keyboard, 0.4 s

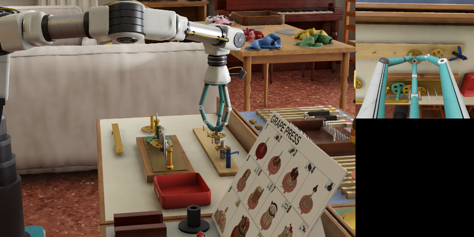R 117 523 1823, 0 100 0, -36 0 -93, 9, tips 0 -11 199, 9 5 200, -10 5 200. Camera 616, 0 26 97, 100 2 0

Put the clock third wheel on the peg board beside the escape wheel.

> f7 x9
